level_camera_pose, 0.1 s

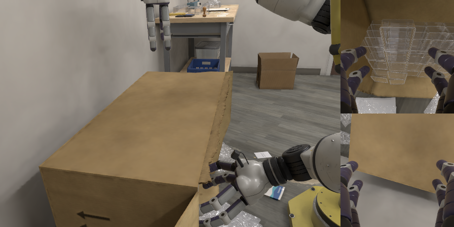R -60 209 1229, 0 100 0, 10 0 -99, 202, tips 29 -117 235, 29 116 235, -29 116 235, -29 -116 235. L 77 646 724, -84 50 19, 22 0 98, 162, tips 29 94 234, 29 -94 234, -29 -94 234, -29 94 235. Camera 1130, -2 42 91, 100 4 0
R485552557500600500510500401202t500500500i500500500m500500500r500500500 L519662431416550519522500598162t500500500i500500500m500500500r500500500

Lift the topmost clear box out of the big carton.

L514662432416550519522500598152t500494500i500505500m500505500r500495500
